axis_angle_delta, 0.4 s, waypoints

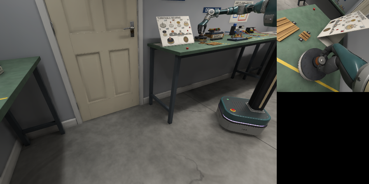R 530 -367 939, -1 -1 -100, 67 74 -1, 32, tips 15 23 125, 24 70 126, 7 70 125, -10 40 66, -21 39 59. Base. Camera 701 1440 1100, 29 -82 -50, -95 -32 -2

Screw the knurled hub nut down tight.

position: 0.0 0.1 0.1; rotation: 0.04 -0.04 -1.00 7.3; gripper: 1.1; thumb: 0.1 1.0 -0.2; index: 0.0 -0.7 -0.1; middle: 0.0 -0.7 -0.1; ring: 0.0 0.0 0.0; little: 0.0 0.0 0.0
base: 0.0 0.0 0.0
